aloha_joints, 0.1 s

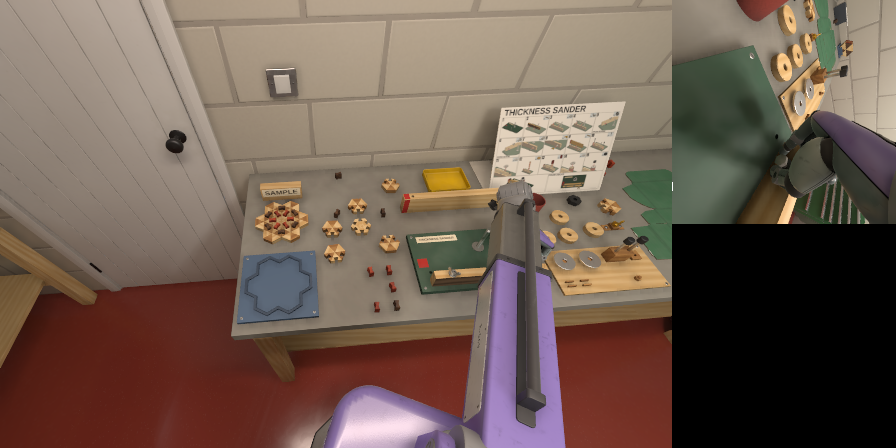R joints 5 80 171 -38 -89 52, 636 -167 45, -54 -8 -84, 40 -90 -17, 2, tips 15 32 122, 15 65 123, 7 33 77, -8 30 71, -16 30 60. Torso joints 699. Base. Camera 26 196 831, 57 20 -80, 33 -94 0
[0.090, 1.388, 0.171, -0.667, -1.561, 0.900, 0.02, 0.015, 0.032, 0.122, 0.015, 0.065, 0.123, 0.007, 0.033, 0.077, -0.008, 0.030, 0.071, -0.016, 0.030, 0.060, 0.699, 0.000, 0.000, 0.000]

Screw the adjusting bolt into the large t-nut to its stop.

[0.199, 1.422, 0.219, -0.359, -1.721, 0.612, 0.12, 0.015, 0.026, 0.122, 0.014, 0.070, 0.123, 0.007, 0.034, 0.081, -0.008, 0.031, 0.074, -0.017, 0.031, 0.064, 0.699, 0.000, 0.000, 0.000]
